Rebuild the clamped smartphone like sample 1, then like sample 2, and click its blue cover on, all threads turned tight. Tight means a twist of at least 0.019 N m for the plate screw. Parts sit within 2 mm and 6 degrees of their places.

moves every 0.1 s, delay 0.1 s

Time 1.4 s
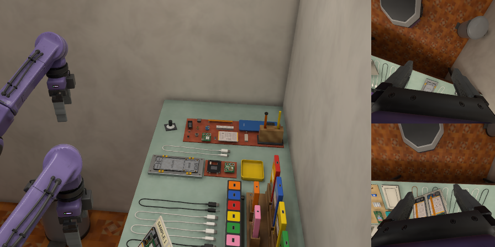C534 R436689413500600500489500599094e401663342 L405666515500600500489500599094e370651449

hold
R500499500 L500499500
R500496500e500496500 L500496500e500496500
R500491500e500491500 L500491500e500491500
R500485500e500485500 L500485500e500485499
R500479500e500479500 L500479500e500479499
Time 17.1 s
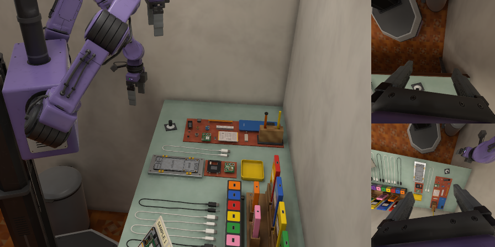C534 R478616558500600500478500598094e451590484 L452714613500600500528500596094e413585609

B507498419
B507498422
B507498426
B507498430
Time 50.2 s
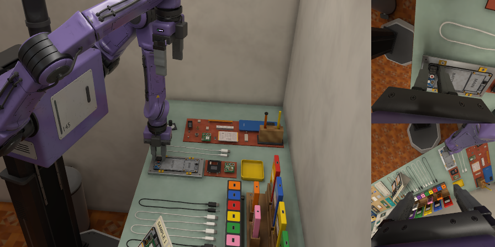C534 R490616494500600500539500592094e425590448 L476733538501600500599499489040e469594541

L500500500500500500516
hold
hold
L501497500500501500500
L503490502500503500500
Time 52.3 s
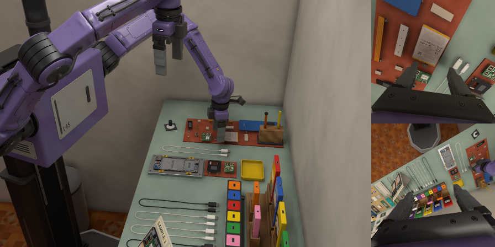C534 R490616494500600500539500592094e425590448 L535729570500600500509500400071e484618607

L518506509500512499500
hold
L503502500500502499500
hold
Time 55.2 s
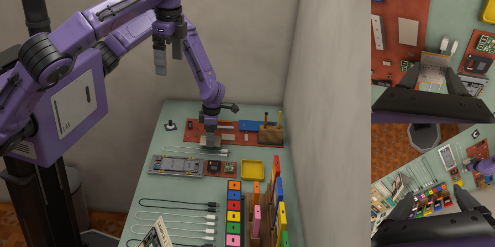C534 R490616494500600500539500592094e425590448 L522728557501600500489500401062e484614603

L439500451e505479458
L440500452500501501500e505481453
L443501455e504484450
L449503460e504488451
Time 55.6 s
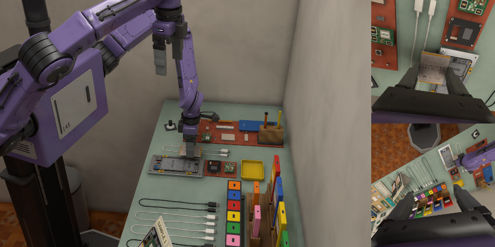C534 R490616494500600500539500592094e425590448 L503728542501600500489500401062e485607591

L463508471
L477511482
L490511492
hold
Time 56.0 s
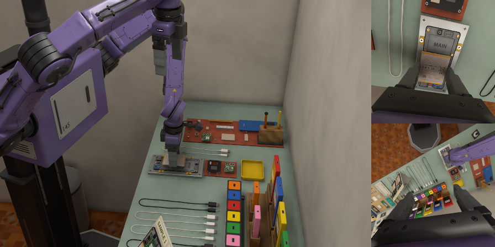C534 R490616493500600500539500592094e425590448 L490730531500600501489501401062e486604576

hold
hold
hold
L499500499
L500501499
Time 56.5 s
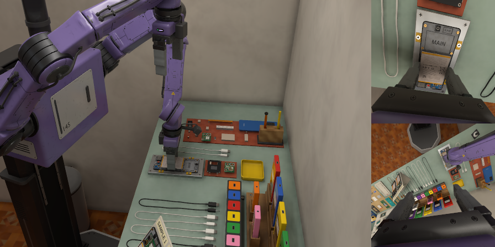C534 R490616494500600500539500592094e425590448 L489731531500600500489500401062e487605574

L500502500
L500503500
hold
L500502500
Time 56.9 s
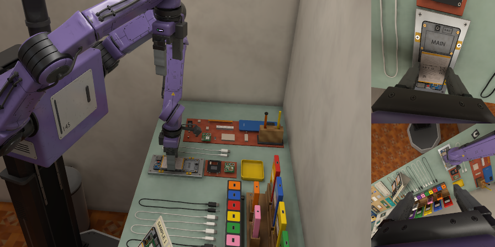C534 R490616494500600500539500592094e425590448 L489732530500600500489500401062e487605574

L500503500
L500505500
L500507500
L500509500
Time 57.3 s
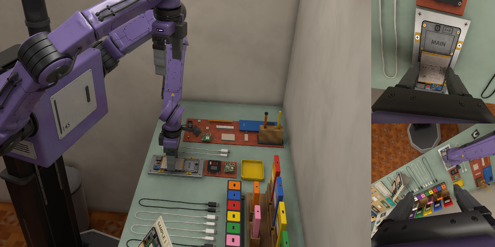C534 R490616494500600500539500592094e425590448 L489732530500600500488500401062e488605573

hold
hold
L500505500
L500503500
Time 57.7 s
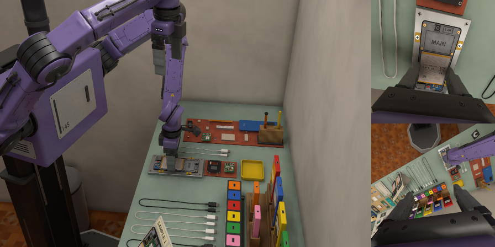C534 R489616494500600500539500592094e425590448 L489733530500600500488500401062e488606573

L500501500
L500499500
L500498500
hold
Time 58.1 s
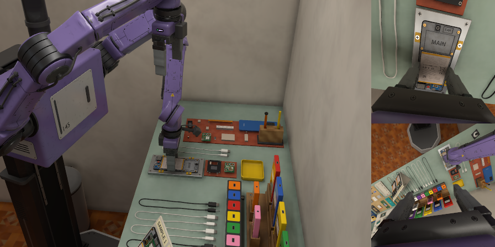C534 R490616494500600500539500592094e425590448 L489733530500600500488500401062e488605573

hold
hold
L500498500500500500510
L500498500500500500505
hold
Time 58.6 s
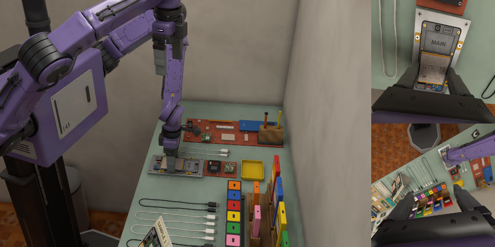C534 R490616494500600500539500592094e425590448 L489732530500600500488500401072e488605573

hold
L500497501500498501500
L502491503500495501500
L510487510500487500500
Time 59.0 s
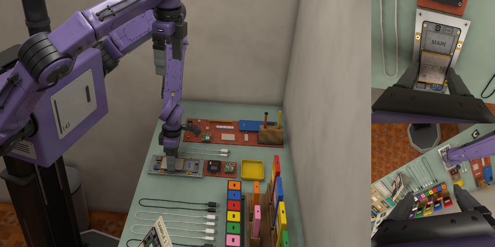C534 R490616494500600500539500592094e425590448 L489732531500600500489500401067e487605573

L521488521500476500500
L532492531500465500500e492496530
L539497539500458500500e493499531
L541499542500455500500e494501529
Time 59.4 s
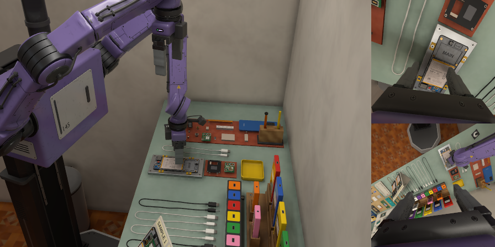C534 R490616493500600500539500592094e425590448 L495728537500600500515500401067e485603580

L543500543500453500500e494502525
L543500543500453500500e495503522
L543500543501453500500e496504519
L543500544501453499500e498505516
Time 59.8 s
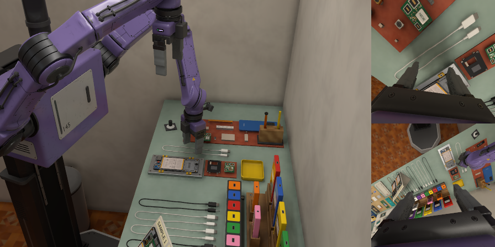C534 R490616494500600500539500592094e425590448 L509728550500600499562499421067e483603589

L543500544501453499500
L542500543501454499500
L540500541501456500500
L533502534500463500500
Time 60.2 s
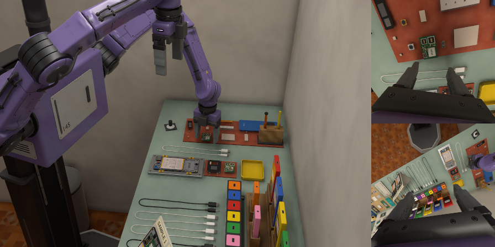C534 R490616494500600500539500592094e425590448 L522728564500600500592500462067e483605594

L524505524500473500500
L514507515500484500500
hold
hold
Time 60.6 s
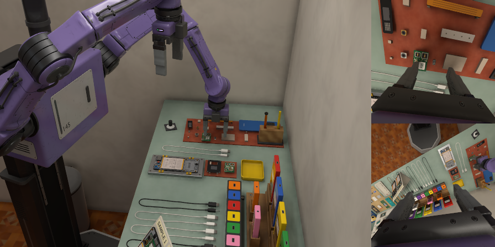C534 R490616494500600500539500592094e425590448 L530730572500600500600500491067e484608596

hold
hold
hold
L500501499500500500460
L500502499500500500460
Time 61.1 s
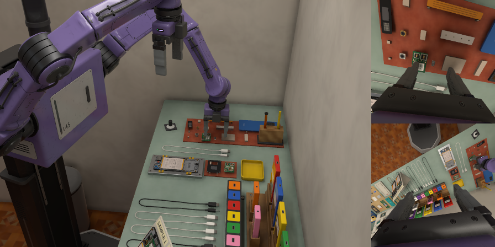C534 R490616494500600500539500592094e425590448 L530730572500600500600500492067e484609596

L500503499500500500460
L500504499500500500474
L499504500
L499505500500499500500
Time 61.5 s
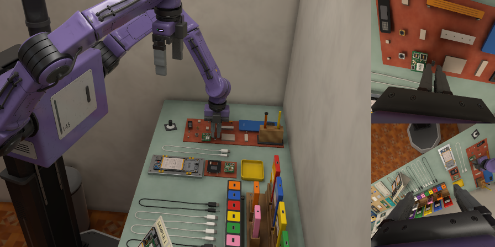C534 R490616494500600500539500592094e425590448 L530731572500600500600500492011e485609595

L499507500
L499510500
L500510499
L500508499
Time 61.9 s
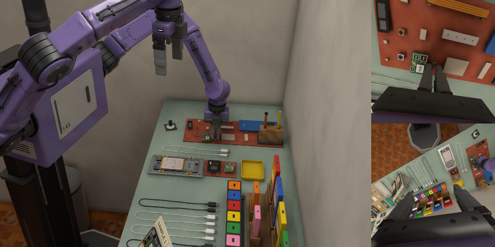C534 R490616494500600500539500592094e425590448 L530733572500600500600500493011e486610595

L500505500
hold
hold
hold
L500500500500500500497
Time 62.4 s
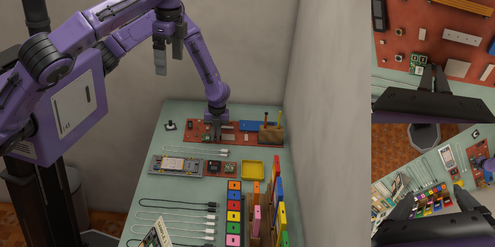C534 R490616494500600500539500592094e425590448 L530735572500600500600500493011e487612594

hold
hold
L500500500500500500497
hold
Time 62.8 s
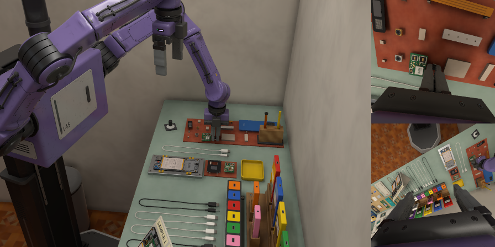C534 R490616494500600500539500592094e425590448 L530735572500600500600500493007e487612594

hold
L499499500
L499492499
L498484497
L494478485
L487478470
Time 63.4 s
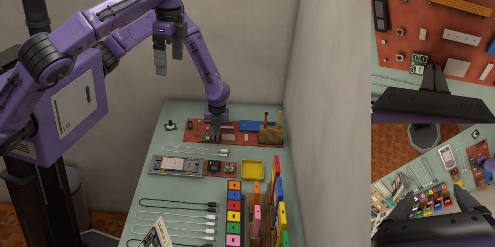C534 R490616494500600500539500592094e425590448 L530734572500600500600500493007e486611594

L480484452500501500500
L476491441500502500500
L473497434
L472500432500502500500
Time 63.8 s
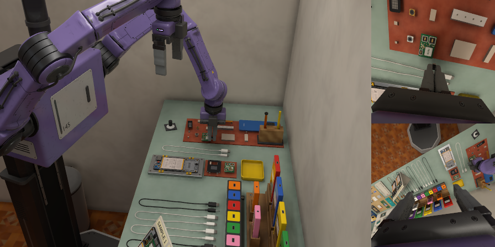C534 R490616494500600500539500592094e425590448 L525728560500600500600500492007e485604587

L471500431e501494449
L471501433500502500500
L473502437
L476504445
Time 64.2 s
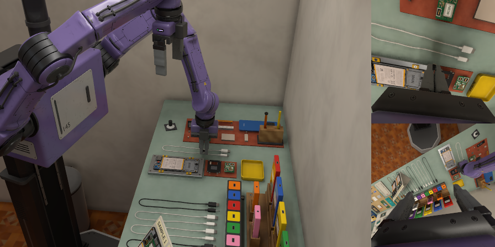C534 R490616494500600500539500592094e425590448 L516728538501600500600499490007e485602570

L483508460499501501500
L490511476
L496510489
hold
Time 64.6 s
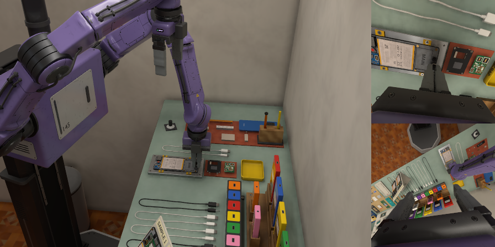C534 R490616493500600500539500592094e425590448 L510730524500600500599500489007e485603558

hold
hold
hold
L499501500
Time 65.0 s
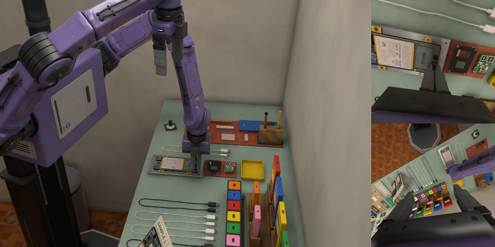C534 R490616494500600500539500592094e425590448 L510731523500600500599500489007e485604557

L500502501
L500503501
L500503501
hold
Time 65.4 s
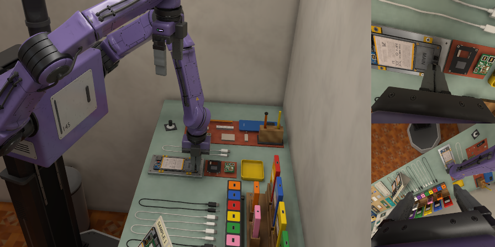C534 R490616494500600500539500592094e425590448 L510732523500600499599500489007e485604557

L500502500
hold
hold
hold
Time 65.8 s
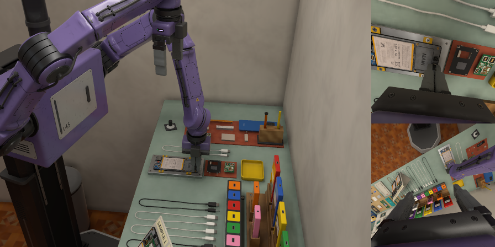C534 R490616494500600500539500592094e425590448 L510733523500600500599500489007e486605557

L500501500501500500522
hold
hold
hold
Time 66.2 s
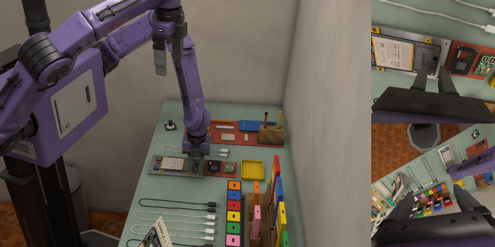C534 R490616494500600500539500592094e425590448 L510733523500600500599500489029e486605557

L500499500500501500500
L500494501500503500500
L501488505500508500500
L504485517500518500500
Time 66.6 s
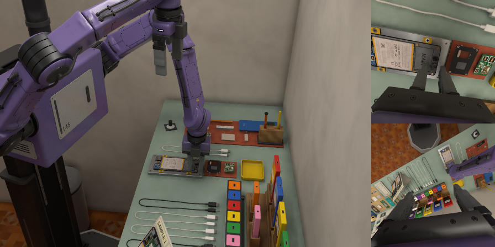C534 R490616494500600500539500592094e425590448 L510732523500600500599500487029e486605557

L507488530500529500500
L510493542500538500500
L512497548500543500500
L513499551500545500500
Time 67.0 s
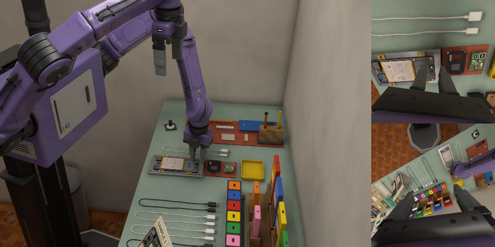C534 R490616493500600500539500592094e425590448 L512728532500600500591500458029e486603567

L513499550500545500500
L512500550500545500500
L512500550500545500500
L513500550500545499500
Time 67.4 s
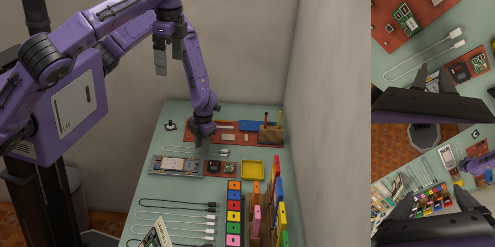C534 R490616494500600500539500592094e425590448 L516728548500600500560500420029e486606586

L513500550501545499500e484522558
L512501548501544499500
L511502545501541500500
L508505535500532500500
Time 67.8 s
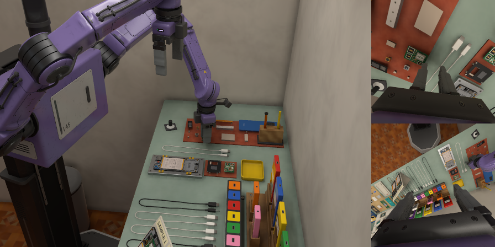C534 R490616494500600500539500592094e425590448 L520728564501600500515500401029e481612605

L506507524500522500500
L503506512500512500500
hold
hold
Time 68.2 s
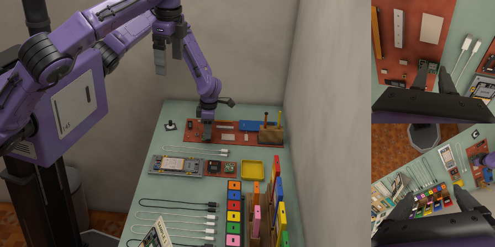C534 R490616494500600500539500592094e425590448 L522730571500600500491500400029e478618615

hold
hold
L500504500
L500508499
L500510499
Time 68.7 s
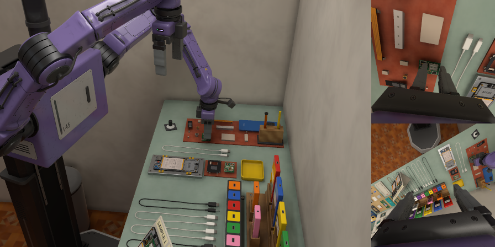C534 R490616494500600500539500592094e425590448 L522731572500600500490500401029e478618615

L500510499
hold
hold
hold
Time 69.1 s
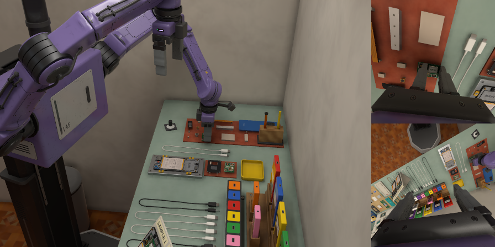C534 R490616494500600500539500592094e425590448 L522733571500600500490500401029e479620614

hold
L500500500500500500496
hold
L500500500500500500496
hold
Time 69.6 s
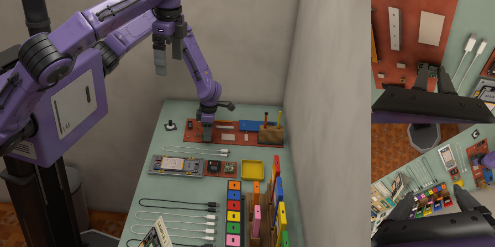C534 R490616494500600500539500592094e425590448 L522734572500600500490500401025e480620613

L500500500500500500496
hold
L500499500
L499493499
L498486497
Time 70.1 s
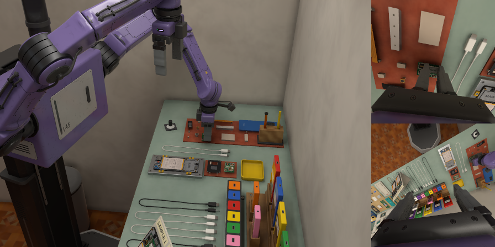C534 R490616494500600500539500592094e425590448 L522734572500600500490500401021e480620613

L494482485
L488483471e503486487
L483489455e512485474
L479494444e517486464
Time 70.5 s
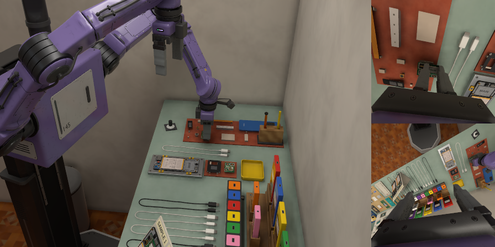C534 R490616494500600500539500592094e425590448 L521729568500600500490500401021e479616612

L476498438500501500500e520487456
L475500435e520489451
L474500435e519491449
L475501436
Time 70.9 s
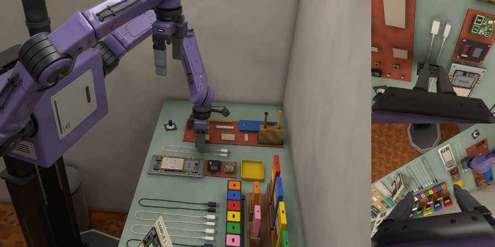C534 R490616494500600500539500592094e425590448 L514728550501600501489501401021e484612600

L477502442
L480504450
L486508465
L492511479
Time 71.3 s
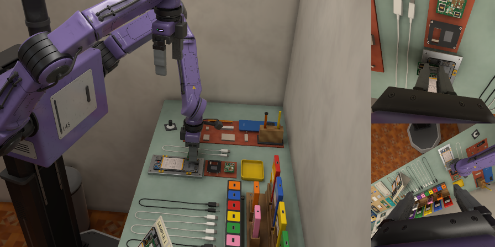C534 R490616494500600500539500592094e425590448 L507728531501600501489501401021e489610583

L497510491
hold
hold
L500500500
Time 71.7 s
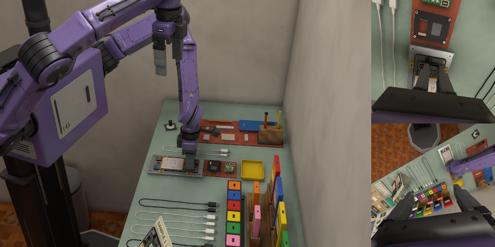C534 R490616494500600500539500592094e425590448 L505731526500600500489500401021e491611577

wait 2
L500500500
L500501500
L500502500
L500503500
L500503500
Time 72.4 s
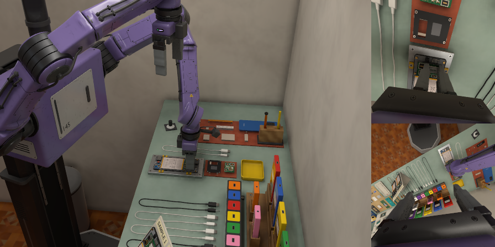C534 R490616494500600500539500592094e425590448 L505732526501600500489500401021e491611577

L500503500
hold
hold
hold
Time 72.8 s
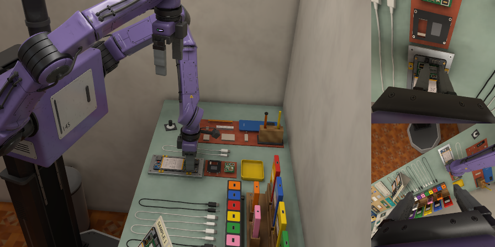C534 R490616494500600500539500592094e425590448 L505733526501600500489500401021e491612577

L500501500500500501510
L500501500500500501504
hold
L500500500
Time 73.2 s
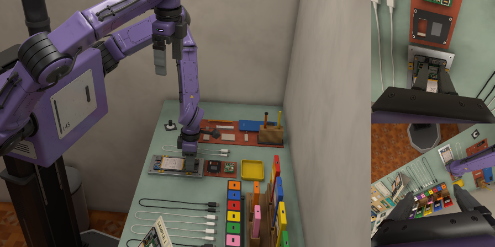C534 R490616494500600500539500592094e425590448 L505733526500600500489500401025e491612577

L500499500
L500493502
L501487506
L503485520
L505488537e488494538
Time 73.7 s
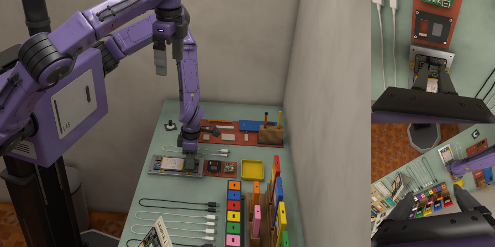C534 R490616493500600500539500592094e425590448 L505730527500600500489500401025e491611578

L506493553500501500500e485498550
L507497564e481501558
L508499568e477504560
L508500570500501500500e473506559
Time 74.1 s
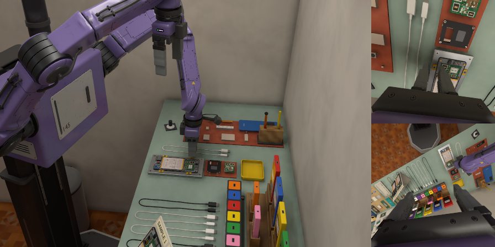C534 R490616494500600500539500592094e425590448 L507728543500600500489500401025e487610592

L508500570501501500500e470508557
L508500570
L508501571501501499500
L508501569501502500500e468501534
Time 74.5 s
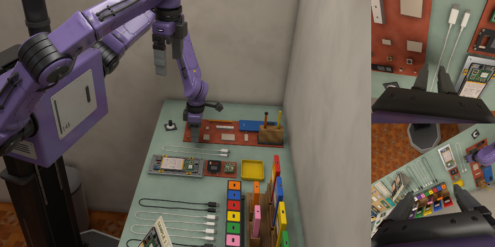C534 R490616494500600500539500592094e425590448 L510728565500600499488499401025e477612611

L507502565e475493518
L507502557e484487504
L506504543e493487497
L504505528e499492495
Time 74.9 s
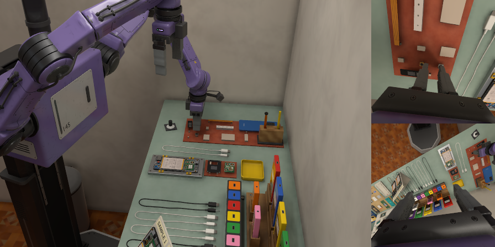C534 R490616494500600500539500592094e425590448 L512729585500600499486499401025e469612619

L502505515e502496496
hold
hold
hold
